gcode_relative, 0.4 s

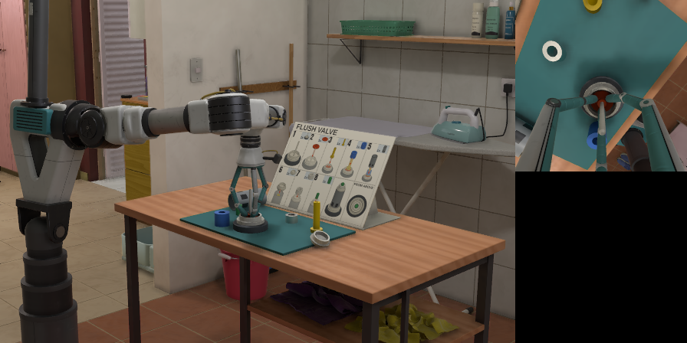R 414 -435 56, 0 0 -100, -98 22 0, 20, tips 0 -15 199, 14 9 199, -14 9 199. Base. Camera -1396 -1639 671, 82 53 -22, 55 -84 0

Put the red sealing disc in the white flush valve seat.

G91 G1 X-0.2 Y0.0 Z10.8 A0.0 B0.0 C0.0 S33.3
M100 (thumb) 0.0 -5.8 0.0
M100 (index) 4.9 2.4 -0.2
M100 (middle) -6.0 2.7 -0.2
